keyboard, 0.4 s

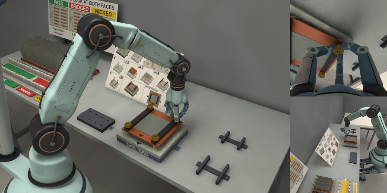R 106 757 953, 0 100 -1, 78 0 -63, 21, tips 0 -18 145, 17 6 145, -14 13 146. Base. Camera 853, -2 56 83, 100 4 0

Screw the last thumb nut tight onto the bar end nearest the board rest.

> w1 e12 index 0 2 1 middle -1 -1 0
